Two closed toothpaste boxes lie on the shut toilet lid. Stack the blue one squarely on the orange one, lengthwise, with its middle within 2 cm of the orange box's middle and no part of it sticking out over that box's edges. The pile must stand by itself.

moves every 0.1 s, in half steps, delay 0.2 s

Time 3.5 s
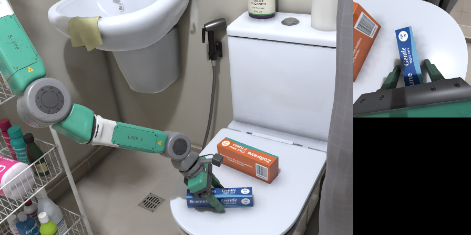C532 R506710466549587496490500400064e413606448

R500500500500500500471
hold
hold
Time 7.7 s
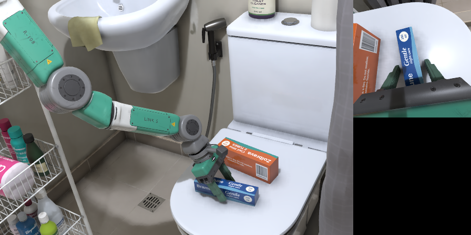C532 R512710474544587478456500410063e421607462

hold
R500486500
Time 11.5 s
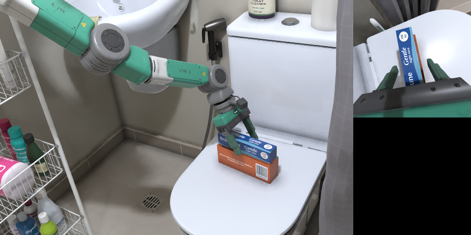C532 R530690501537587468435500424087e444593485

R467416527
R468414525500500500507
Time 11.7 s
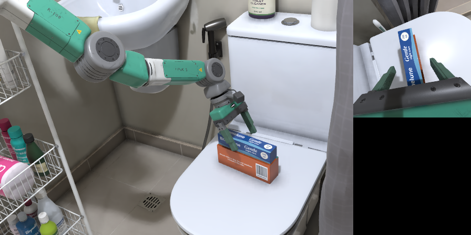C532 R528685503537587469435501424101e441596480

R471418525
R475424522
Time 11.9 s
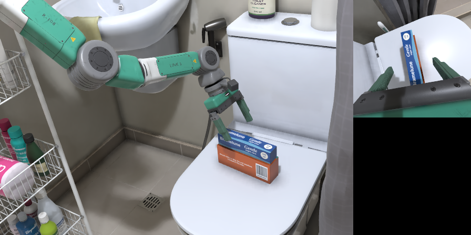C532 R524676506538587469435501424110e438598475

R482444515e498500487
R489462510
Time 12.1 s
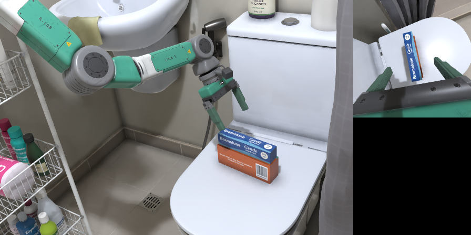C532 R522668508538587469435501424110e435600472

R495482504
hold
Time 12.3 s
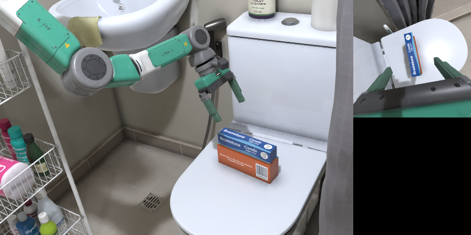C532 R520663509538587469435501424110e434600470

hold
hold
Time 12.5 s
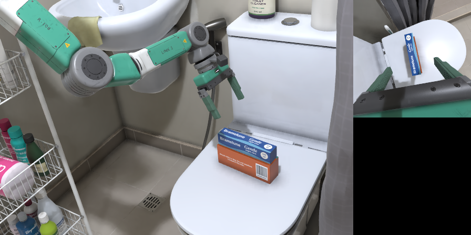C532 R519661510538587469435501424110e434600470

hold
hold
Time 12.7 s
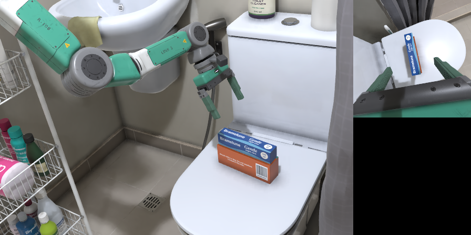C532 R519661510538587469435501424110e434600470

hold
hold
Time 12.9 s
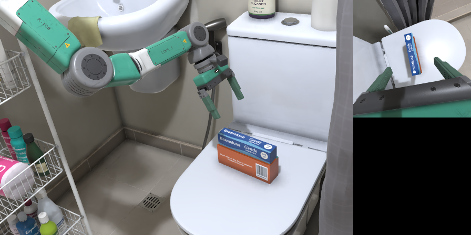C532 R519661510538587469435501424110e434600470

hold
hold
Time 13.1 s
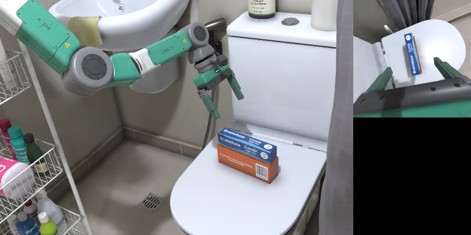C532 R519661510538587469435501424110e434600470

hold
hold
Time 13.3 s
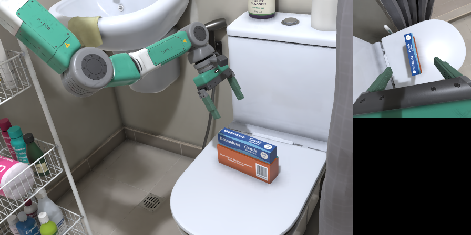C532 R519661510538587469435501424110e434600470

done
